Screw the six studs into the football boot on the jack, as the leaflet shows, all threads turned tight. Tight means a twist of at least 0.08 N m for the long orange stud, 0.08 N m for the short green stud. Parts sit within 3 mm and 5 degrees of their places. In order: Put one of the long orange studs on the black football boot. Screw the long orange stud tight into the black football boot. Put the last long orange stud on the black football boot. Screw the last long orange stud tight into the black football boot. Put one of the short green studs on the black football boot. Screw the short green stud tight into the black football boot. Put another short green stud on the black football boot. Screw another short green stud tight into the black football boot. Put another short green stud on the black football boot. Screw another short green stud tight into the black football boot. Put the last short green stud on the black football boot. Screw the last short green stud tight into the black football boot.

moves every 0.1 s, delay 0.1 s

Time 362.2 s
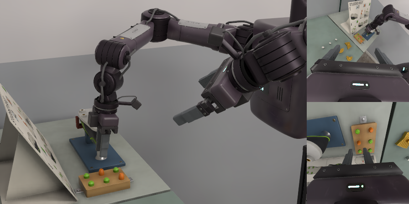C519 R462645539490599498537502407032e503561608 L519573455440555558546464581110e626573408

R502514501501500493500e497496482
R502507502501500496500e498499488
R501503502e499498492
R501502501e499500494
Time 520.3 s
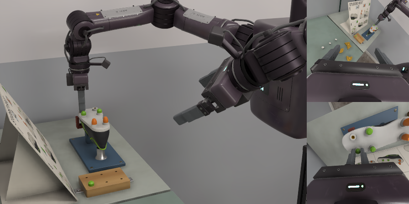C519 R440631601500600500508500400015e511552622 L519573455440555558546464581110e627573408

R501500501500554500500
R501500501500554501500e498500497
R501500501500554501500
R501500501500554500500e499501497
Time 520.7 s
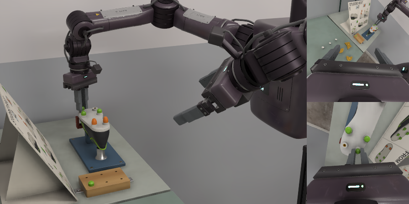C519 R440631601500600500432500427015e510552621 L519573455440555558546464581110e627573408

R501500501500554500500e498499495
R501500501500554500500
R501500501500554500500e499500497
R501500501500554500500
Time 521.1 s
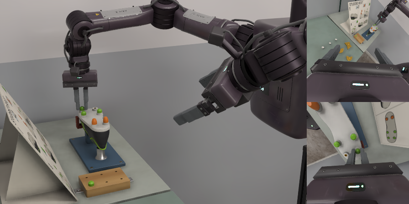C519 R440631601500600500400500492015e510553621 L519573455440555558546464581110e626573408

R501500501500554500500e498499496
R501500501500554501500
R502500501501554501500e499499497
R501500501500554500500
